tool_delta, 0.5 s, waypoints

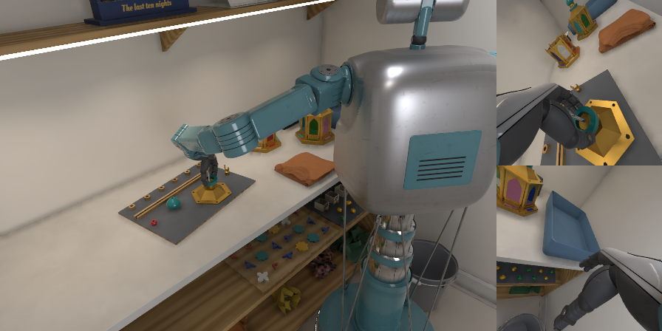R 662 591 1333, 0 100 0, -8 0 100, 96, tips 15 -12 123, 21 106 124, 4 106 125. L -176 658 1073, -1 100 -5, -30 -6 -95, 51, tips 14 -15 124, 21 -81 125, 4 -80 125. Base. Camera 733, -3 50 87, 100 6 0

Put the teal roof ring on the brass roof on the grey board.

R500500500 L500499507500500500485t501490499i500506500m500505499 B500500500
